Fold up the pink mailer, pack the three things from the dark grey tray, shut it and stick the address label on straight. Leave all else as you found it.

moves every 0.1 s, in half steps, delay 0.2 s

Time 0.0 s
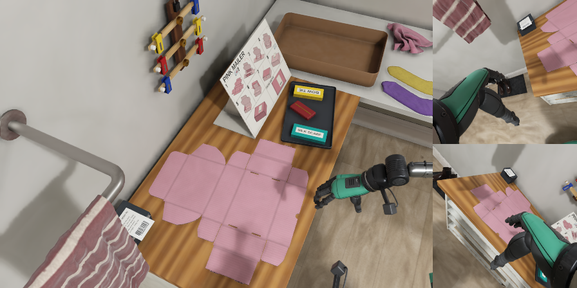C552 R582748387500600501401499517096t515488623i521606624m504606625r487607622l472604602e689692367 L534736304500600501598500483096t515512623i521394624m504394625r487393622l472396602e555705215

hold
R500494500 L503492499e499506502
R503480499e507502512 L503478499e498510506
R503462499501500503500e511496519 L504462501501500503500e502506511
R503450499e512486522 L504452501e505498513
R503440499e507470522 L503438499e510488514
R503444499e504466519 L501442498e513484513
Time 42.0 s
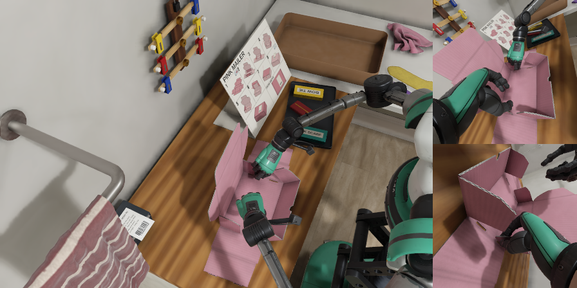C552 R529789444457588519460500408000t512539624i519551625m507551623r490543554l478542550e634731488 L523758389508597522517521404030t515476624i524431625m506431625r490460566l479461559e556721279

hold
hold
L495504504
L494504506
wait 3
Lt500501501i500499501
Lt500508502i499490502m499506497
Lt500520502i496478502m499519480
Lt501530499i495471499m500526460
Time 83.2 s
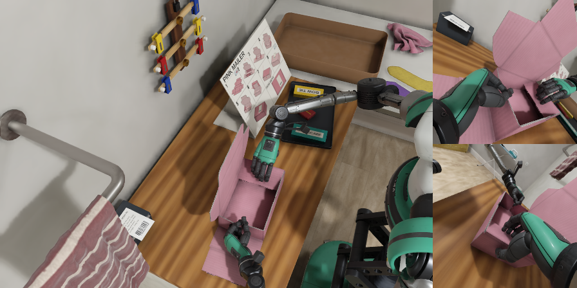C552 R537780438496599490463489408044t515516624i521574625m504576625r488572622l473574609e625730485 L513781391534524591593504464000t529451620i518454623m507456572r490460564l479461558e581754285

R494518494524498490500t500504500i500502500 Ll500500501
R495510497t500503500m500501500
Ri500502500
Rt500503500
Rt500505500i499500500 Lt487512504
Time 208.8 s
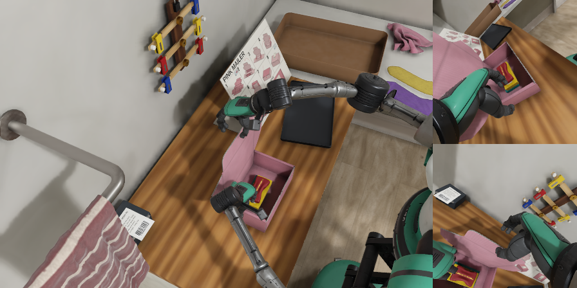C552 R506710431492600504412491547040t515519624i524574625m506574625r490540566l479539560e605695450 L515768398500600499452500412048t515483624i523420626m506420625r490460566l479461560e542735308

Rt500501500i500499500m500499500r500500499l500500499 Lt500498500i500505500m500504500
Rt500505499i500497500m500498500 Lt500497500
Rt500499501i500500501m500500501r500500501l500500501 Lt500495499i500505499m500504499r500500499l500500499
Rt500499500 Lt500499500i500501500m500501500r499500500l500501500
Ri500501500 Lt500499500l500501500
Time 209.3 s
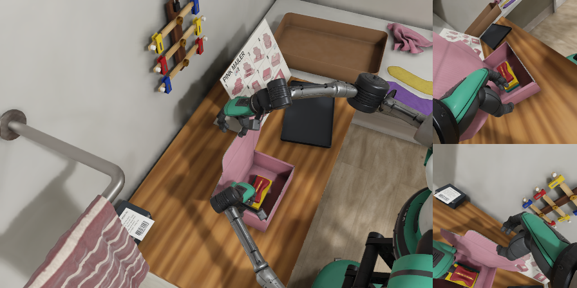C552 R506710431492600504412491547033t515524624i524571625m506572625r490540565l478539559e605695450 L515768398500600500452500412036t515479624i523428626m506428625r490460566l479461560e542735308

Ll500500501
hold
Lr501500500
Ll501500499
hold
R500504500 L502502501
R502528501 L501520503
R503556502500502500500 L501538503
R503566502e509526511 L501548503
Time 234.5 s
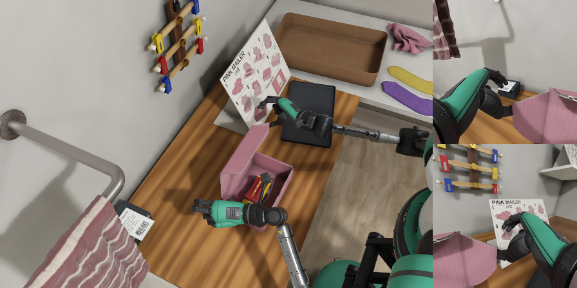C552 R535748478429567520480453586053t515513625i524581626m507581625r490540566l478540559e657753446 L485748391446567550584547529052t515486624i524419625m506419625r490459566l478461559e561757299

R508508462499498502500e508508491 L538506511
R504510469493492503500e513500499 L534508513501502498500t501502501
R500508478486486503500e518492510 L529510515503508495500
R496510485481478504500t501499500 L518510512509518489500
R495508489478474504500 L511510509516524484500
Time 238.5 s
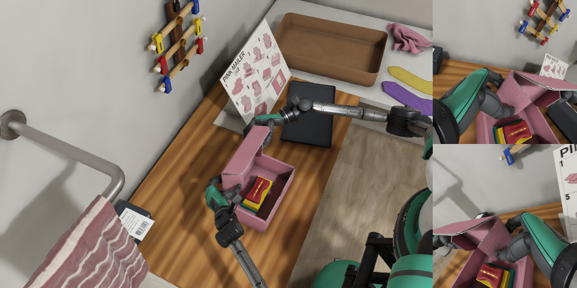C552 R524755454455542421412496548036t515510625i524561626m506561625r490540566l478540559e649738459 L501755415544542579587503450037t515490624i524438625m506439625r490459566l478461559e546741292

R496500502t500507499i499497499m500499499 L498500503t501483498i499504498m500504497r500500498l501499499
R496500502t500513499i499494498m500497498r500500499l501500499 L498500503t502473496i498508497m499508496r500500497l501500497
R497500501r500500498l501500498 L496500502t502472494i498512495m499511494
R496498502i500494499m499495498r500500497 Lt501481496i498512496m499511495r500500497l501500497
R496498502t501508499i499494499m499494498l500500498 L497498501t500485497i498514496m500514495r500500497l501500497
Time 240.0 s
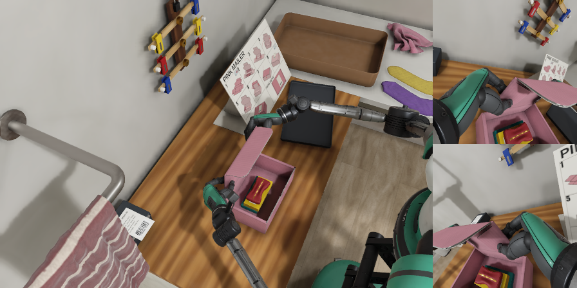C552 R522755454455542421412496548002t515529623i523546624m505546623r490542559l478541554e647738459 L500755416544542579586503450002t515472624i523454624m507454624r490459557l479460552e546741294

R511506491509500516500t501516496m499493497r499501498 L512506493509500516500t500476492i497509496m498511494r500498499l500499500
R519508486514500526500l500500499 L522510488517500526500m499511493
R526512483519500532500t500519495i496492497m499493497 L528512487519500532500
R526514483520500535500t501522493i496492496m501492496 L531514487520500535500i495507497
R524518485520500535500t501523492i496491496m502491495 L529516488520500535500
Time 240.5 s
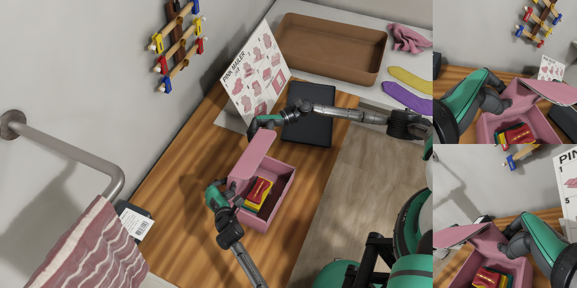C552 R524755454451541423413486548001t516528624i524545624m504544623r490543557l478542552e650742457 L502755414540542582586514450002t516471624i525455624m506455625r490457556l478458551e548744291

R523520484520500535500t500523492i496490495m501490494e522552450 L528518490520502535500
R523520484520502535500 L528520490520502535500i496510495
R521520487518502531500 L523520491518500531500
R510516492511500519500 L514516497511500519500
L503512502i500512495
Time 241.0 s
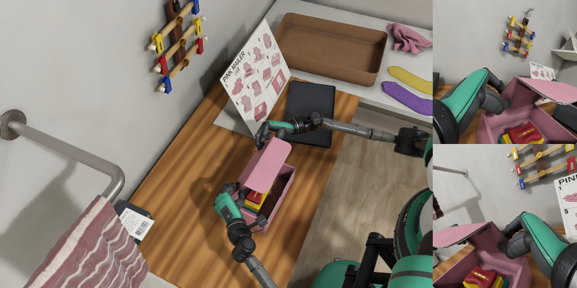C552 R531757450439537430423452543001t516529624i525545624m506545624r490543556l478542551e657754446 L508757410528538588576548455002t515471624i522454624m507454625r490457556l478458551e562757290

hold
hold
R492502502497500493500t499515496i496493497m499494497 L496504507496500492500t499485495i501509496m498508495
R487498505493500486500t500504499i499499499m500498499 L492498509491500484500t500496499i500502499m500502499
R482494509488500478500t500499500i500501500m500501500 L485494512488500478500t500501500i499499500m500499500
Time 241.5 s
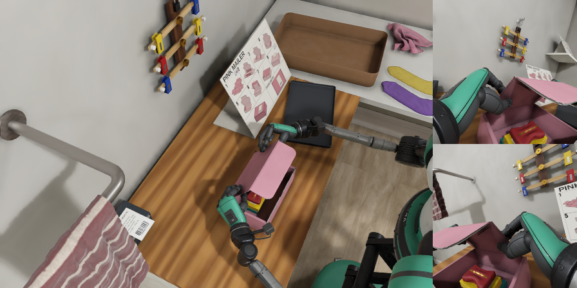C552 R532758449436535432427444540001t516529624i525545624m506545624r490543556l478542551e657757442 L510758409525535590571556458002t515471624i520454624m507454625r490457556l478458551e568760292

R481494511488500475500t500499500i501502501m501502500 L482494512487500477500t500501500i497498500m500498500
R482494512487500477500t500499500i501503501m500503500 L480494508485498476500t500501500i499498500m500498500
R486494514487500477500t500499499i503507502m500503500 L479494505486498478500t500502500i498497500m500497500e450452485
R488494514489500481500t499496499i501510500m501510500r500499502l500499501 L480496501487500479500t500504500i499488501m500490500r500502503l501502502e458458491
R490496515491502482500t499491500i500522500m501518501r500498504l500500503 L481496499490500483500t499509500i501481501m501481501r500503504l500501503e468466498
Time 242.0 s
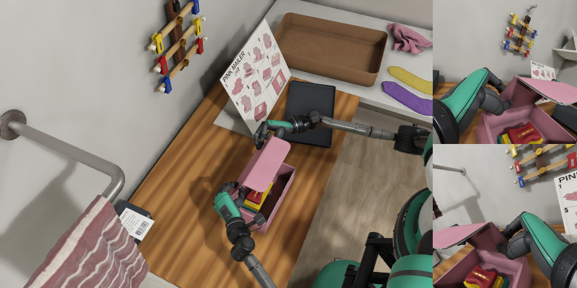C552 R529757451443539428419463545007t517525624i525547625m505547624r490543556l478542551e656749451 L506756412532539586580537453008t516474624i519451624m507451625r490457556l478458551e555750288

R494496516493502486500t499486500i497529497m501521501r500499503l500499503 L483496496493500486500t499515499i502479501m501478501r500502506l501502506
R497496515495500489500t499480499i497528497m500521501r500499506l501498506 L484496494494498491500t499521499i503479501m500481500
R501498513497500493500t499481499i498517500m500517501 L488498492496500492500t500520498i502484500m500485499l500500503
R503498514498500496500t499485498i500506502m500511500r500499505l500500503 L489498491496500495500t500514499i502490500m499491500r500500502l500500502
R505498513499500497500t500496500i500500502r500500502l501500502 L492498490t502508499i502495500m499495500r500500502l500500502
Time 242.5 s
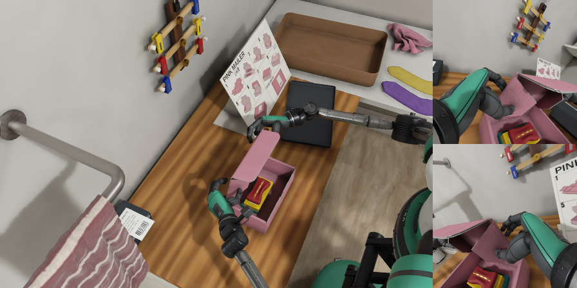C552 R527756455448541425415477547054t515507624i524579623m506573625r490541562l478540556e654743456 L502755411537541583584523452052t515493624i521427626m508426626r490460562l479461557e550745287

R505498513t501505501i500498501r500500502 L492500487t500496501r500500502l501501502
R507500512t501508502l501500501 L495500487t500492502r500500502
R508500513l500500501 L492500487t500491502r500500502
R508500513 L493498488t500494501
R508500513t500502500 L492500487
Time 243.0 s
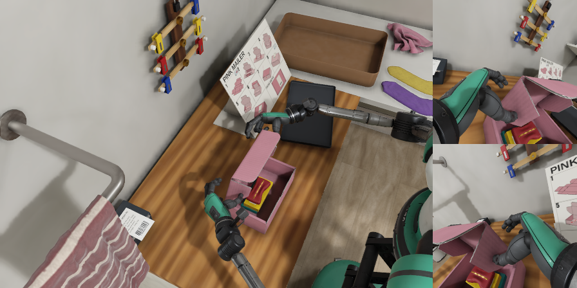C552 R529756458448542425414479547063t515503624i524581625m506581625r490541566l479539559e654743456 L500755408538541583585521451064t515498624i523419626m507419625r490460565l479461559e550744286

R509500516t500503500 L491500484
R511500519t500504500 L489500481t500499500
R515498527t500504500 L486498471t500497500
R521500533t500504500 L480500465t500496500
R524498540t500505500e507490507 L475498459t500495500
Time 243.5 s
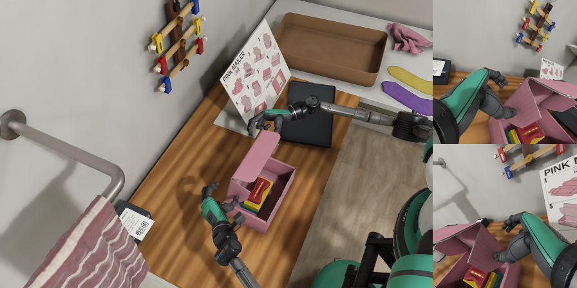C552 R531756462448542425414479547058t515508625i524581625m506581625r490541566l478539560e655742457 L497755404538541583585521451060t515494625i523419626m507419625r490460566l479461559e551744284

R524498540e506490509 L477500458t500495500
R517500528e504494505 L486500471
R507500512e502498501
hold
hold
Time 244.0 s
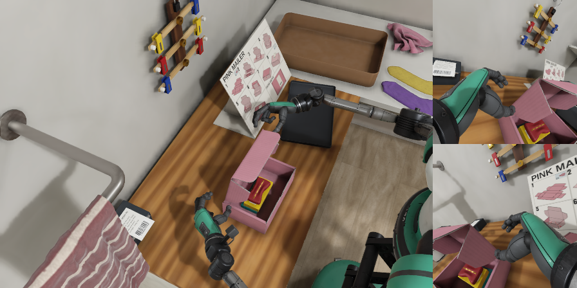C552 R536756471448542425414479547053t515513625i524581625m506581625r490541566l478539560e657741458 L493755395538541583585521451054t515488625i523419626m507419625r490460566l479461559e552744281

hold
L500498500
hold
L500498500
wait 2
R509474497508502488500t500494500i500506500m500506500 L522508496485496497500
R518448495517502475500t500491500i500509500m500509500 L544518491471494493500
R525430495523504470500 L557522487466492494500
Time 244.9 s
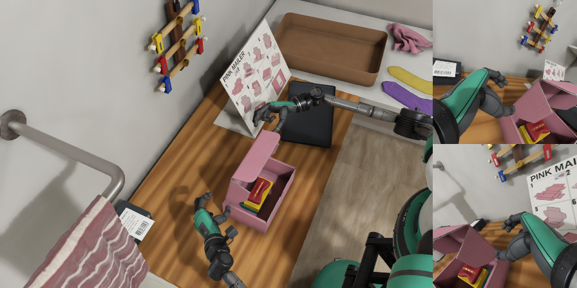C552 R536755471449544426414481547055t515512625i524582625m506582625r490541566l478539560e658739459 L494756395537544582585518451053t515487625i523419626m507419625r490460566l479461559e551743279

R525436495523504470500 L559526487464492493500
R521438495523504470500 L556526489465490491500
R517440492523504470500 L552526491465490491500
R510446485523504470500 L545526497470492494500
R504452476523502470500 L539526502476494496500
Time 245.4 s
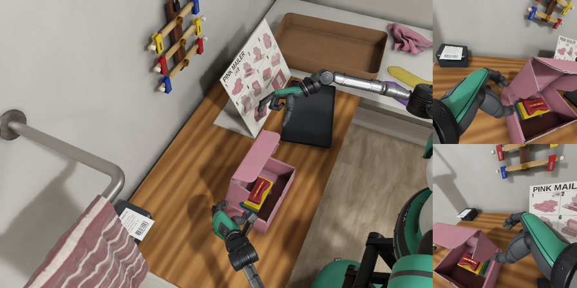C552 R542739470462570439413494548071t515504625i524590625m506589625r490541566l478539560e664720468 L508763392536564568589498455053t515487625i523419626m507419625r490460566l479461559e548733270

R490458462520498470500 L528528509485496497500
R477466451520494470500 L518528517
R464474439523492470500 L510530517
R456480432523492470500 L507528514
R455482427523494470500 L504522508
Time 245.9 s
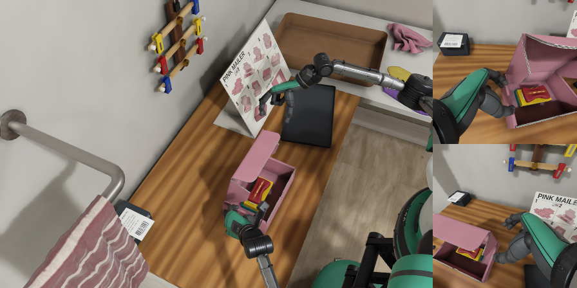C552 R540730461483587454412508547071t515504625i524590625m506589625r490541566l478539560e650715469 L515770394535571561591491459053t515487625i523419626m507419625r490460566l479461559e549736273

R455484427521494468500 L503518502
R454488428521492468500e393462469 L504524501
R452494432520492470500 L503524502
R445504439520496475500 L503522502m499499501
R438516446517498478500 Lt497499499
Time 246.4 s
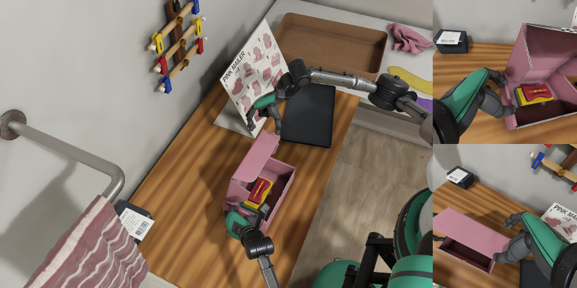C552 R530727443511595471414523545071t515504625i524590625m506589625r490541566l478539560e623707463 L515773395534571562591492459054t517488625i525420626m507419625r490460566l479461559e549738274

R430530453516498480500 Lt496499499
R430536460514498483500 Li498499500m500501500
R461536472509498489500 Lt495498500m501501499
R497532483
R521532490 Lt494498500
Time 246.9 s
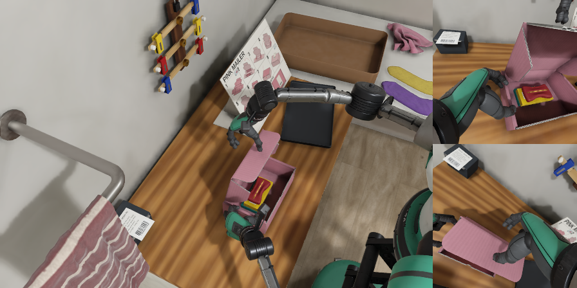C552 R516733431527595484417531547071t515504625i524590625m506589625r490541566l478539560e603702447 L515773395534570563591493459054t518489624i525420625m506419626r490460566l479461559e549738274

R526528491 Lt493497500i497498500
R527530489
R525530488
R526532486t499501500 Lt493498500i497499500
R525530488 Lt492498499
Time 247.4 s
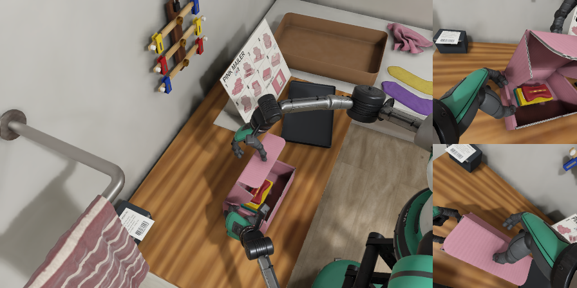C552 R521739428527595485417531547072t516503625i524590625m506589625r490541566l478539560e607707450 L515773395534570562591492459054t517488624i524419625m506418625r490460566l479461559e549738274

R522532488e518512512
R518536491 Lt492497499m501502500
R518538491t499502499 Lt491497500
R517538492499500497500 Li497499501m502502501
R509524497
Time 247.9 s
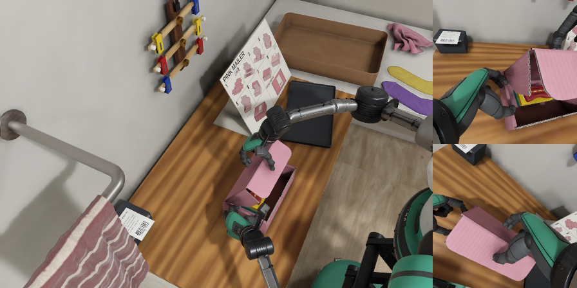C552 R527747424527595485417531547072t515503624i524590625m506589625r490541566l478539560e612711454 L515773395534570562591492459054t517488624i524419625m506418625r490460566l479461559e549737274

Lt490497499i496499500
Rt498502501
R498504503 Lm502502500
R499506502501500503500t499504501i500497500m500497500
R503512499507500512500t500502500i500491500m500492500 Lt489496499
R509518497513500521500t500503500i500499500m500499500
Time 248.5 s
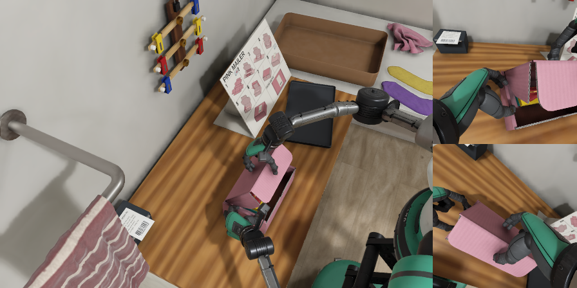C552 R530751423527595485417531547071t515503624i524589625m506589625r490541566l478539560e613714455 L515773395534570562591492459054t517488624i524419625m506419625r490460566l479461559e549737274

R512522496515500527500t500508500i500499500m500499500r500500499l501500499
R511524495516500530500r500500498l501500498 Lm503502500
R511526495518500531500t500511500i500496500m500497500r500500497 Lt488496499
R508526496518500531500m500496500l500500498 Lm503503500
R508526496518500531500t500508500
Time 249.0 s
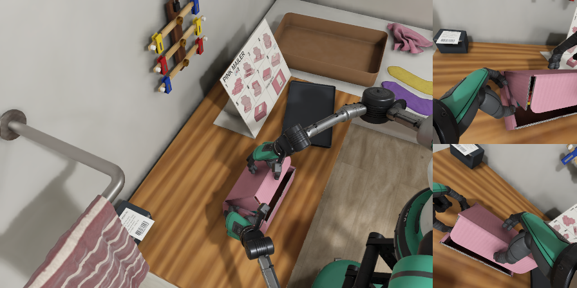C552 R532756422506600497413506549063t515507624i524585625m506585625r490541564l479539558e622718459 L515773395534570562591492459054t516488625i524419625m506418625r490460566l479461559e549737274

R507526497516500530500t500510500i500496500m500496499r500500499e529514510
R502520501512500522500t501512500i500496500m500496499r500501498l500501499 Lt487496498i496499501
Rt501514500
Rt501515499i500497500m500497500l500501499 Lm503504500
Rt501515499r500500499l501500499
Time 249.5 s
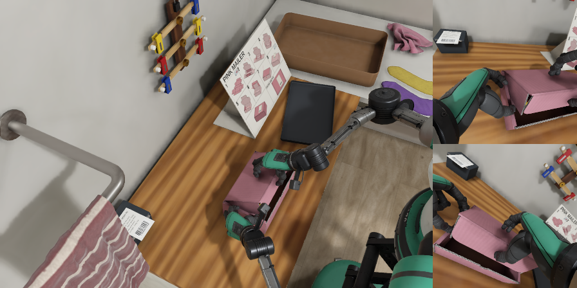C552 R533759421486599508414484549056t515508624i524579625m506580624r490541562l478540556e627721461 L515773395534570562591492459054t516487625i524419626m506418625r490460566l479461559e549737274

Rt501515499i499498500m500498500r500500499l501500499
Rt501515499i499498500m500498500r500500498l501500498 Li497499499
R494510506502500504500t501503500i500502500m500502501r500499505l500499504
R499520504508500513500t501503500
R504528501513500521500t501504500 Lt487496499
R507530500513500523500t501507500
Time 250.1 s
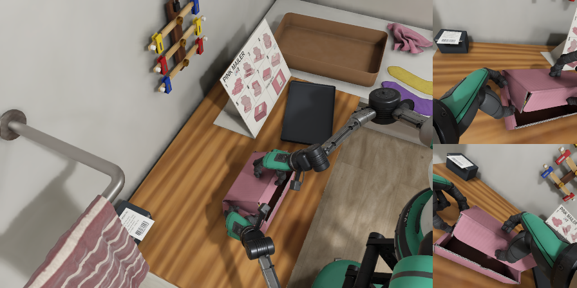C552 R534760421484598509414482548052t514511624i523578625m506578625r490540563l479540556e628722461 L515773395534570563591492460054t516487624i523419625m507419625r490460566l479461559e549737274

R508530498512500525500t500509500 L503524502
R506530499512500525500t500510500 Lt487496498m502503499
R502526501511500519500t500510500
R498516503507500512500t500511500
Rt500511500
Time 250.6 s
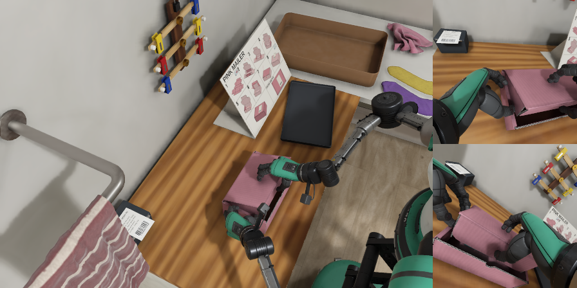C552 R536767420465592519420461545054t515510624i524579625m506579625r490540566l478539559e633728461 L515773395534570562591492459053t515487624i523419625m507419625r490460566l479461559e549737274

Rt500511500 Lm502503500
Rt500511500
R493502507t500505500i500506500m500506500 Li498500501
R497504505t500497500i500512500m500512500 Lt486496499
R502506501499500497500t500489501i500516500m500516500 Lm501503501
R507508497495500489500t500486500i500512500m500513500
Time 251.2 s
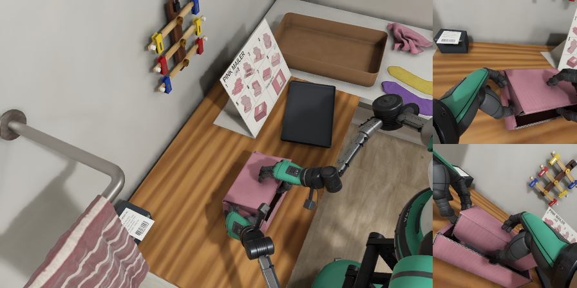C552 R537768419463591520421457544055t515512625i524582626m506582626r490540566l478539559e634728461 L515773395534570563591492459053t515487624i523419625m507420625r490460566l479461559e549737274

R511506495491500482500t500488500e493488503 L503518502
R512506493488500478500t500492499e491486503 L504508501m501501501
R512508493485500476500t500497499 L500494493498502499500t487495498i499498500
R511508495483500472500 L492480480m501501500
R512506493483500472500t500501500m500499500 L482466466t495498499m500501500e493468471
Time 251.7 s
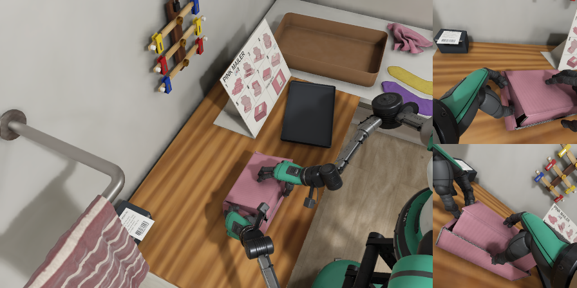C552 R539769418473595516417468546087t515496625i524597626m506597626r490540566l478539559e633727461 L515773395534570562591491459052t514487625i523420626m507420625r490460566l479461559e549737274

R521504487487500477500t500501500 L476456457t509503501i502501500m499499500e493460464
R528502483491500482500m500496500 L473454451t511504501m499498499e497458462
R531500482492500483500 L469450446t509503501
R528502487493500486500m500495500 L472456452
R518510491494500491500 L485476473
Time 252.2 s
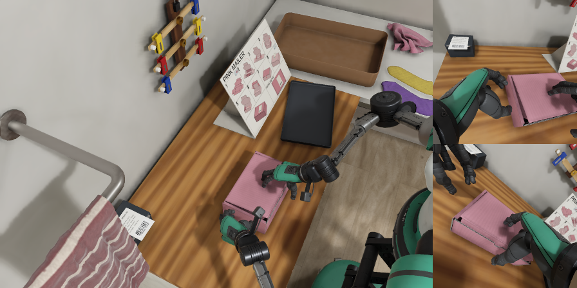C552 R545770415494600503413493549087t515496625i524597626m506600625r490540566l478539559e632725461 L510763385535571562591491459052t512486624i524419626m507420625r490460566l479461559e548728265

R509516497 Lt501500500
R504520498m500497501
R501518498
R501514498 L500500500
R501514498499500497500
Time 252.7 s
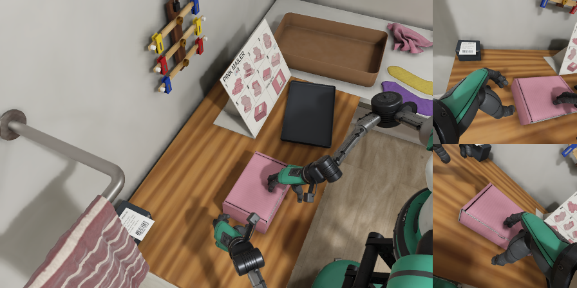C552 R549773413499600500413500549086t515496625i524597626m507597625r490540566l478539559e633726461 L507759380535571562591491459053t515487624i524419626m507419625r490460566l479461559e549725263

hold
hold
R502510501m500499501
R502506501
R502504501
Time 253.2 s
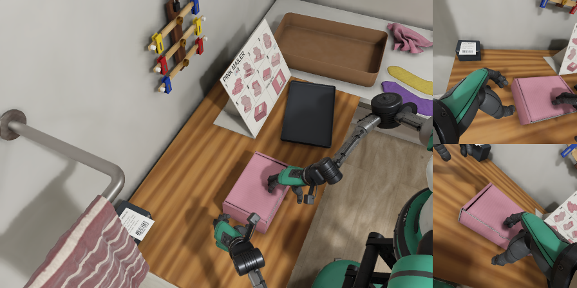C552 R549773413498600501413498549085t515496625i524597626m506596624r490540566l478539559e632727461 L507759380535571562591491459053t515487624i524419626m507419625r490460566l479461559e549725263

R500502500m501499502
R500502500
R500500500
hold
Rm500499501
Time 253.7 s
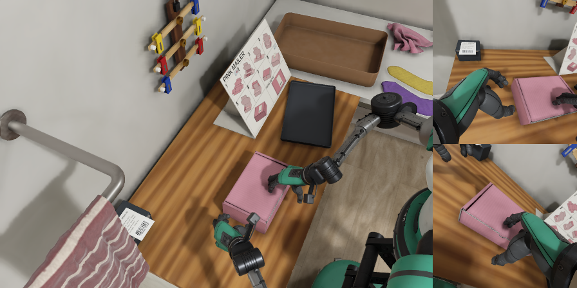C552 R549773413499600501413499549086t515496625i524597626m506597626r490540566l478539559e632726461 L507759380535571562591491459053t515487624i524419626m507419625r490460566l479461559e549725263

Rm500499500
R500502500
hold
Rm501500500
hold
hold
L500502500
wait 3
R500498500t500505500i500496500m500495500 L478504500494496513500t500495500i500505499m500504500
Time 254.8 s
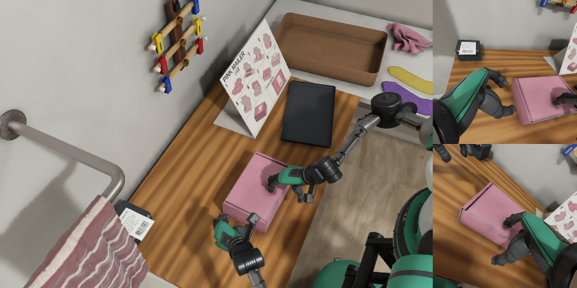C552 R549773413500600500413500549086t515496625i524597626m507597626r490540566l478539559e632726461 L507759380535571562591491459053t515487624i524419626m507419625r490460566l479461559e549725263

R500492500t500510500i500490500m500490500 L458508498489492527500
R499476502t500511500i500489500m500489500 L446510498487490534500t500495500i500505500m500504501
R497458501t500511500i500489500m500488500e493476507 L446510498487490534500t500496500i500505500m500504500
R499436502t500511500i500489500m500488500 L448510499487490534500t500496500m500504500
R501422503t500510500i500489500m500488500 L448510499487490534500t500498500i500501500m500501500
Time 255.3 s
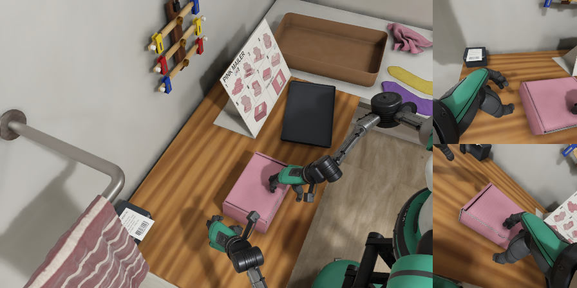C552 R549770413500600500413500549066t515506625i524587626m507588626r490540566l478539559e632724462 L498761380519580558593504464043t515482624i524424625m507423625r490460566l479461559e548727265

R503428514500492500500t500510500i500488500m500487500 L448512499487488534500t501490498i499505499m499505499r500500498l500500499
R505446528499484502500t500509500i500495500m500494500 L448512501488488535500t500498500i500501500m500501500r500501500l500499500
R508468546501474503500t500504500i500494500m500495500 L448512501488490535500t501491498i500505499m500505499r500500498l500500499
R510486557501466503500t500503500 L448510501487490534500t499504501i500498501m500500501r500500501l500500501
R510496564499462504500t500501499i500498499m500498499 L448512499485490536500
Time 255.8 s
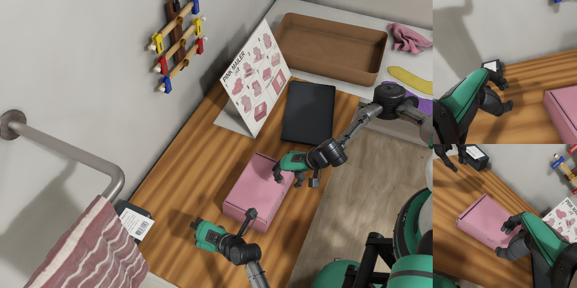C552 R549755415500600500410500544037t515520625i524572626m507571626r490540566l478539559e633718464 L485764379492587549592526470031t516475624i523430625m506428625r490460565l479461559e547731270

R510500567499462504500t500509498i500495499m500495498r500500499l501500499 L448514499487490534500
R511502566499460504500t500502500i500499500m500499500r500500501l501500500 L448514499487490534500t500502500
R511500566499460504500t500506499i500497499m500497499r500500499l500500499 L447512500488490535500e501524534
R510500567498460503500t499498501i500502501m500502501r500500501l500500501 L447514500488490535500
R510500567499462504500i500502500 L447514500488490535500
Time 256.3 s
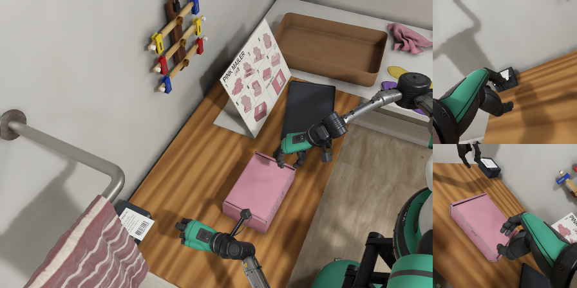C552 R552753431497600500401497513025t516527623i524567625m507567624r490540566l479539559e652713470 L470767378462585536583549473035t515478624i523428626m506428626r490460566l478461560e548737277

R509500569499462504500 L447514500485488536500
R510502567499460504500 L447514500485488536500
R509500569499460504500t500499500 L447514500487490534500
R510500567501460506500 L450514500488492533500
R510500567499460504500 L467508499493494522500
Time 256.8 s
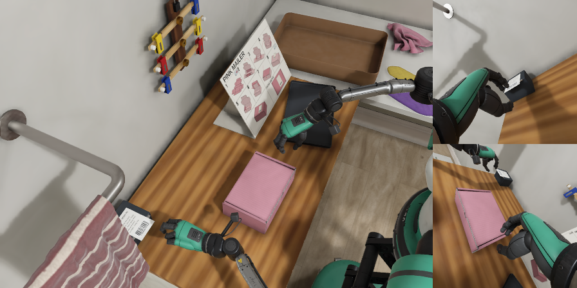C552 R554754450494600497403494476029t515525624i524569625m507569625r490540566l479539560e664709471 L454771378433571521566570472035t515478624i523428626m506428626r490460566l478461560e549745290

R509500562499462504500e490500501
R508498539501476503500
R503498514502490501500 L503498499499500502500
hold
hold
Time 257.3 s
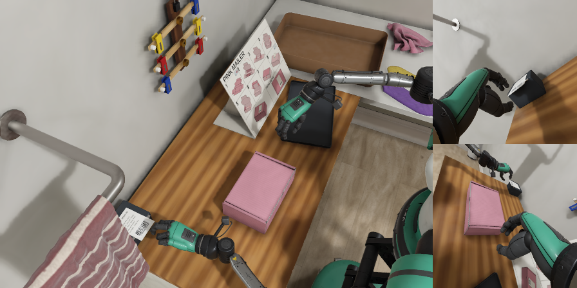C552 R556754464492600495413491451030t515524624i524569625m507569625r490540566l479539560e663709471 L448772378424563515558576471035t515478624i523428626m506428626r490460566l478461560e549746295

L479506510
L461512519
L452514525
L454512522
L461508519
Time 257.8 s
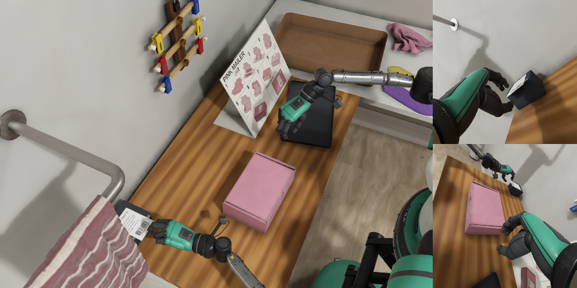C552 R556754464492600495414491450030t515524624i524569625m507569625r490540566l479539560e663710471 L443774380424563515558576471035t515478624i523428626m506428626r490460566l478461560e548744303

L468504515
L471502514
L472502513
L482500509
hold
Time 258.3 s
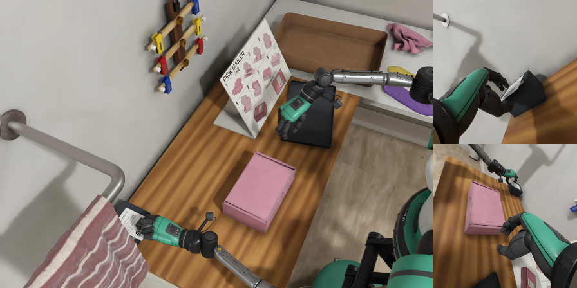C552 R556754464492600496414491450030t515524624i524569625m507569625r490540566l479539560e663710471 L434776384424563515558576471035t515478624i523428626m506428626r490460566l478461560e545739317

hold
hold
hold
Lt500498501i500504500m500503500
L500500500t500496501i500506500m500505500
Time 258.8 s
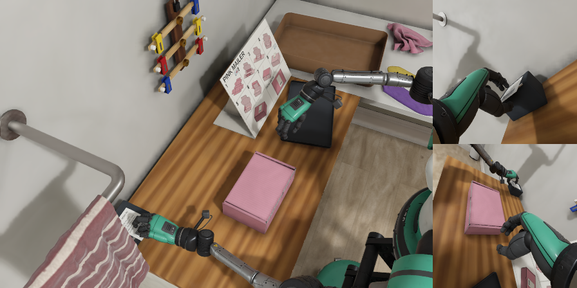C552 R556754464492600495414491450030t515524624i524569625m507569625r490540566l479539560e663710471 L433776385424563515558576471035t515478624i523428626m506428626r490460566l478461560e545737319

Lt500495500i500507500m500506500
Lt500494500i500507500m500506500
Lt500494500i500507500m500506500
Lt500495500i500507500m500506500
Lt500495500i500507500m500506500
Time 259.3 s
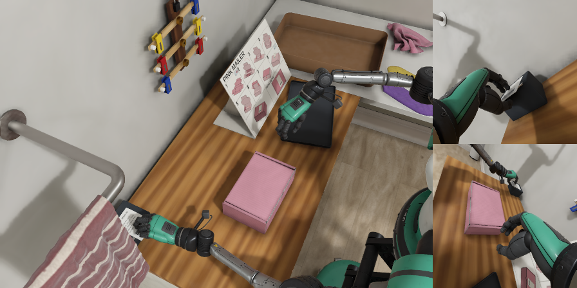C552 R556754464492600495414491450030t515524624i524569625m507569625r490540566l479539560e663710471 L433776385424563515558576471020t515472625i523437626m506436626r490460566l478461560e545737319

Lt500494500i500507500m500506500
Lt500494499i500507499m500506499
Lt500494500i500502499m500506500
Lt500493500m500505500
Lt500498499i499505498m500500499
